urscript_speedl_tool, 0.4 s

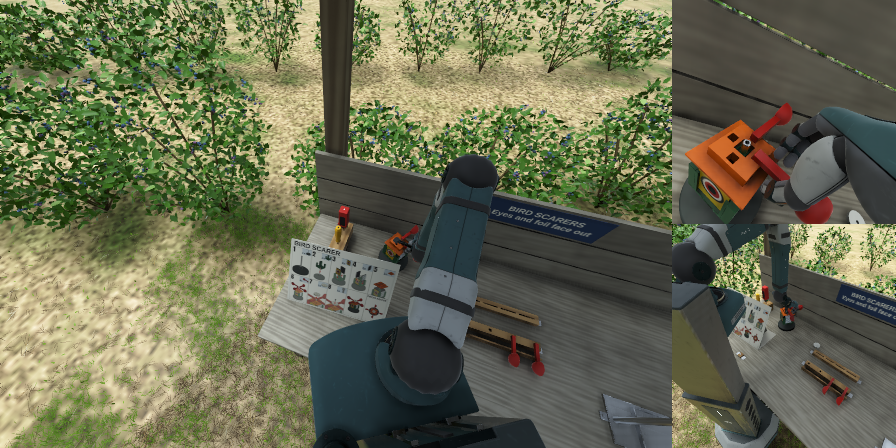R 310 886 543, -19 96 19, 66 -2 75, 29, tips 16 25 124, 21 68 125, 4 69 125. Base. Camera 1051, 0 80 60, 100 0 0

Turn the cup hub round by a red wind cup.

speedl(in_tool([-0.014, 0.017, -0.003, 0.13, -0.52, -0.62]), a=5)
rq_move(179)
set_thumb([0.000, 0.000, 0.000])
set_index([0.000, 0.000, 0.000])
set_middle([0.000, 0.000, 0.000])
set_base([0.000, 0.000, 0.000])
